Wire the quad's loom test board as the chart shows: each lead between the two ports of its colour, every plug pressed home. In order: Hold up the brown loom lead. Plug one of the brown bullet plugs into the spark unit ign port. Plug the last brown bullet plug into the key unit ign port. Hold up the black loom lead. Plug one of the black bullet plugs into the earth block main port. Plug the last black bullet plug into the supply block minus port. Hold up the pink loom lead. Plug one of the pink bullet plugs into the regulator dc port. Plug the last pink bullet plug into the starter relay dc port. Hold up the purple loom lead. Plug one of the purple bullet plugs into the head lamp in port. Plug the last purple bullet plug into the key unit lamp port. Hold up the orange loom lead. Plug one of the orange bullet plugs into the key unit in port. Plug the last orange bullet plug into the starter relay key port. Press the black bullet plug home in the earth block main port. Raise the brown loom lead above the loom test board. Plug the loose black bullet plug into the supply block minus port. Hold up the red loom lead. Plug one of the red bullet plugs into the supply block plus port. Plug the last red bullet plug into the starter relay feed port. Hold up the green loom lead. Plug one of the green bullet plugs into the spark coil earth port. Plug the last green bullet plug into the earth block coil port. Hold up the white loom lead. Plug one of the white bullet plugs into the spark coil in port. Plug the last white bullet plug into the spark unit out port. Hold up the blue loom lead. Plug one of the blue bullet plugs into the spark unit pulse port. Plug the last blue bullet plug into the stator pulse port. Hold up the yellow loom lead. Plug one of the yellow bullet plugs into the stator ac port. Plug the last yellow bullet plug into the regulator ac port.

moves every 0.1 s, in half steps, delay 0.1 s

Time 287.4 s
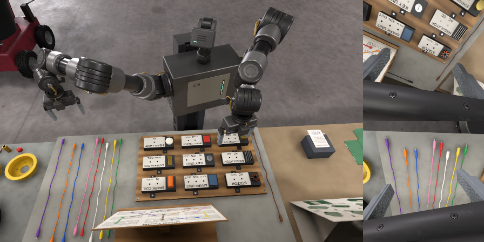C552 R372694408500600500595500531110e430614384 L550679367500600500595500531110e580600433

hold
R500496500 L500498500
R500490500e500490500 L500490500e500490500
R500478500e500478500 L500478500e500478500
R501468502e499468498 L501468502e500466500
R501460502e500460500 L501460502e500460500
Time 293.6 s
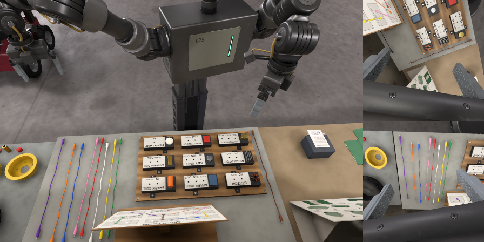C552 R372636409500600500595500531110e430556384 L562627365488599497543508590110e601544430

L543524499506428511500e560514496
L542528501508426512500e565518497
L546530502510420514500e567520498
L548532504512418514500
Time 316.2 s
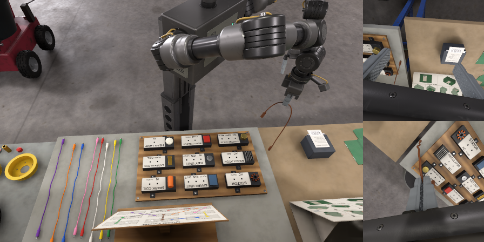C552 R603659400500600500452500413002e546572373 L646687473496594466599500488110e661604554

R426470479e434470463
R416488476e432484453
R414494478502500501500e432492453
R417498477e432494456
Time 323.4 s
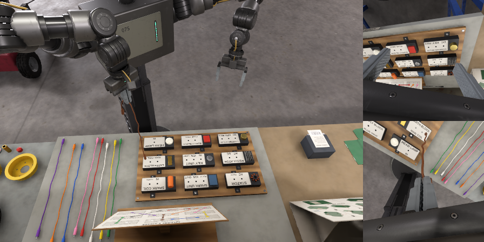C552 R443652391500600500430500429002e382567373 L556687449487594468592500462110e593604519

B500500435
B500500442
R501500503 L501498503 B500500448
B500500456
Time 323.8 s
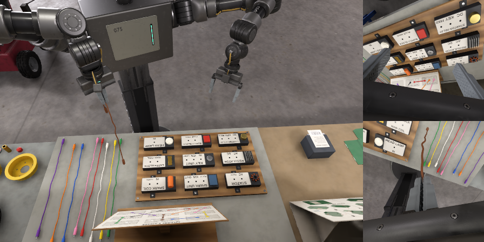C552 R423652392500600500418500443002e361567384 L545687428481594471584500445110e595604491

R502500500 L502500502 B500500465
B500500474
R504498501 B500500482
R504498501 L502500502 B500500491
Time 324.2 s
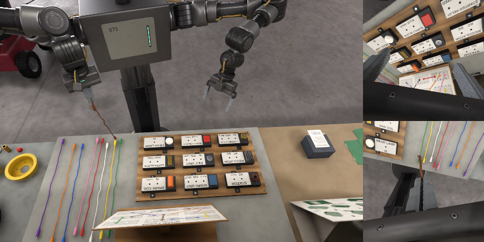C552 R413652394500600500413500451002e352567391 L537687418478594473578500437110e594604478

hold
hold
hold
hold
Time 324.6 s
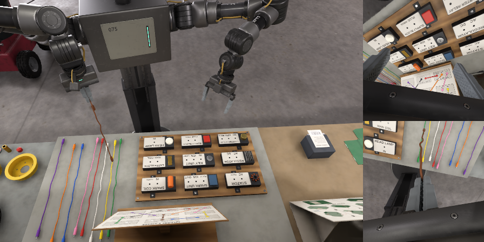C552 R413652394500600500412500452002e352567391 L537687417478594474577500437110e594604477

hold
hold
R500520500 L497508490
R500542502 L487518478
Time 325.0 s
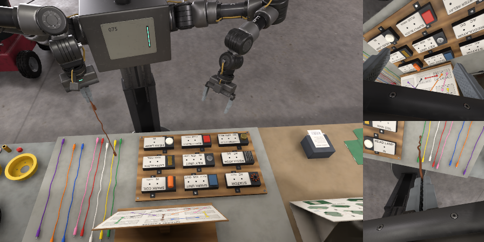C552 R413652394500600500412500452002e352568390 L537687417478594474577500437110e593604476

R498562500 L451536463498500502500
R499570496 L411548456498502502500
R496576497 L383558452498502502500e440516359
R494576499 L374560451498502502500e423524352
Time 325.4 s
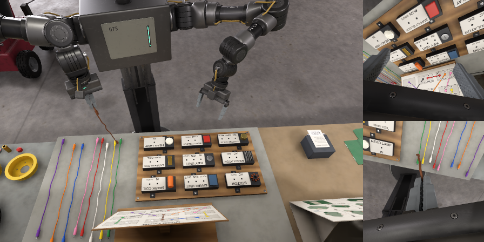C552 R413665394499600500412500452002e356577383 L525695410477593473577500436110e586607456

R494574501 L369562454495502503500e412538359
R498568502 L370562462495502503500
R499542504 L369560470495502503500
R502514502 L368562478495502503500
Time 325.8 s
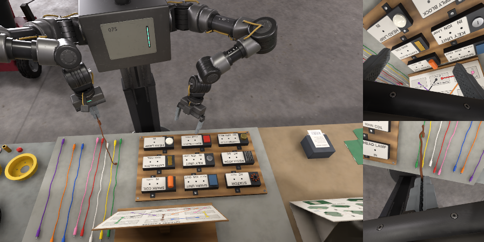C552 R412680394500600501412500452002e359586378 L498708400475593471576500435110e567616428

R500488500 L367562484e379562409
R500476502e492476511 L364564490497502504500e374564420
R498474502 L364564492495502503500e373564436
R500480502 L366564494495502503460
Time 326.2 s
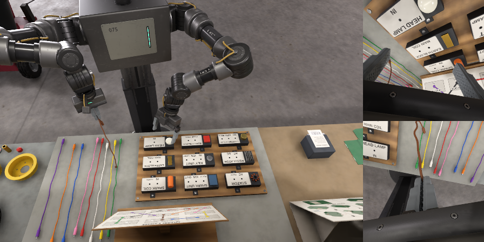C552 R412677394500600500412500452002e358583379 L471721397473592470575500434110e542629412

R502486500 L368566494
R502488500 L372566495e370568476
R500492500 L377564495e377562487
R498496500 L387558497e389558499
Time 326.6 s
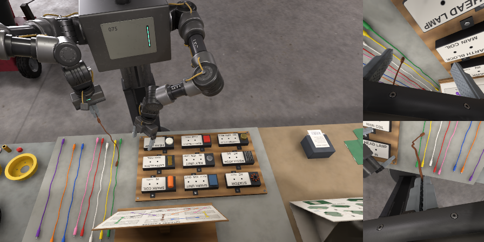C552 R412674394500600500412500452002e357581380 L444735396472591469575500434087e515643406

L416542497e417542505
L444528498e445530507
L476514499e473516504
L492506501e492504501
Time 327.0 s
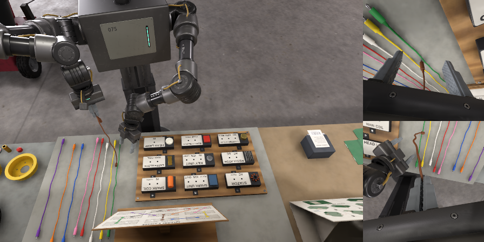C552 R412674394500600500412500452002e357581380 L427743395472591469575500434070e502650407

L502500498
hold
hold
hold
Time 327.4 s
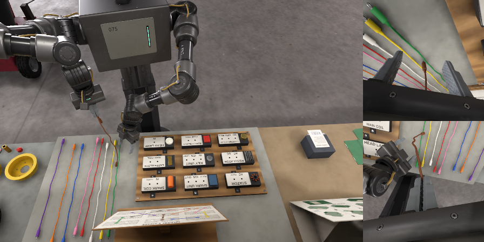C552 R412674394500600500412500452002e357581380 L427743395472591469575500434070e502650407

hold
hold
hold
hold
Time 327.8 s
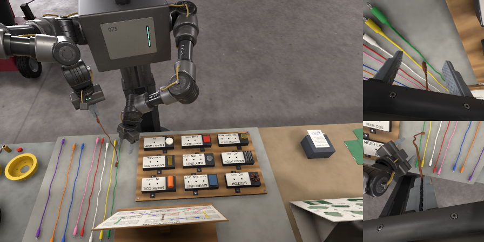C552 R412674394500600500412500452002e357581380 L427743395472591469575500434070e502650407

hold
hold
hold
hold
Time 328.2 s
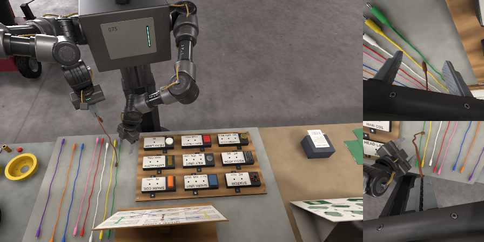C552 R412674394500600500412500452002e357581380 L427743395472591469575500434070e502650407

hold
hold
hold
hold
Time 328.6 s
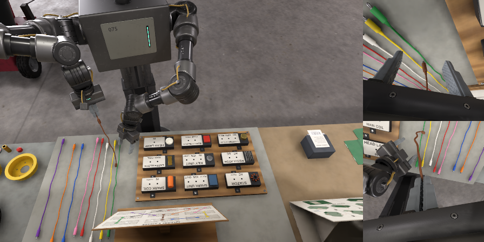C552 R412674394500600500412500452002e357581380 L427743395472591469575500434070e502650407

hold
hold
hold
hold
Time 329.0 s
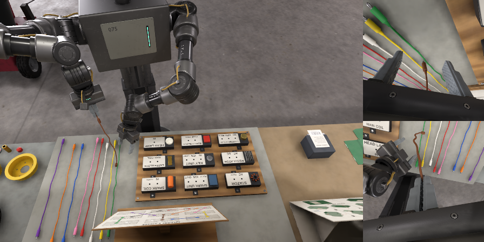C552 R412674394500600500412500452002e357581380 L427743395472591469575500434070e502650407

hold
hold
hold
hold
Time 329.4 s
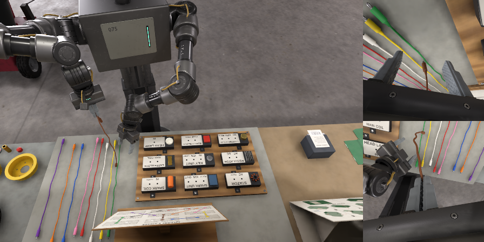C552 R412674394500600500412500452002e357581380 L427743395472591469575500434070e502650407

hold
hold
hold
hold
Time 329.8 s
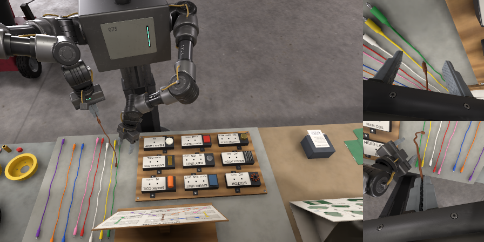C552 R412674394500600500412500452002e357581380 L427743395472591469575500434070e502650407

hold
hold
hold
hold
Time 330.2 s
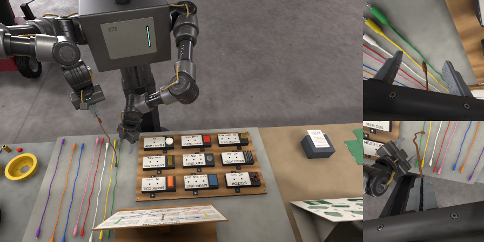C552 R412674394500600500412500452002e357581380 L427743395472591469575500434070e502650407

hold
hold
hold
hold
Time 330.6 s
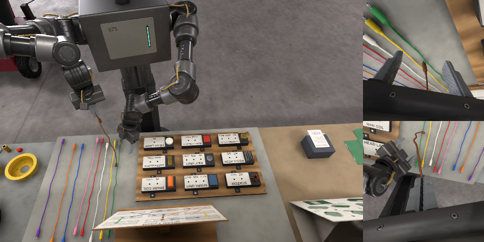C552 R412674394500600500412500452002e357581380 L427743395472591469575500434070e502650407

hold
hold
hold
hold
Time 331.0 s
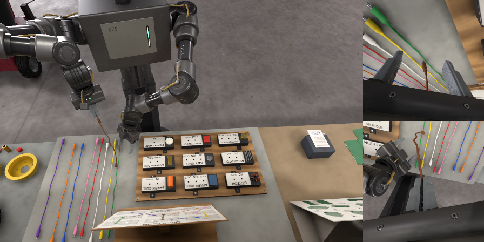C552 R412674394500600500412500452002e357581380 L427743395472591469575500434070e502650407

hold
hold
L491510481498500502474e503522506
L481522463495500503500e502540512
